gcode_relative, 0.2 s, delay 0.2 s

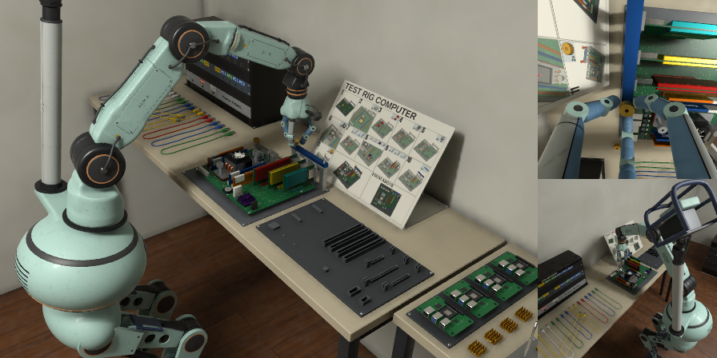R 547 -78 106, 0 1 -100, -90 44 0, 25, tips 0 -21 147, 18 10 146, -18 10 147. Base. Camera -409 -1246 891, 50 69 -52, 81 -59 0

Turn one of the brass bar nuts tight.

G91 G1 X0.0 Y0.0 Z0.0 A0.0 B0.0 C0.0 S23.9
M100 (thumb) 0.0 2.6 0.0
M100 (index) -2.1 -1.3 0.0
M100 (middle) 2.1 -1.0 0.0
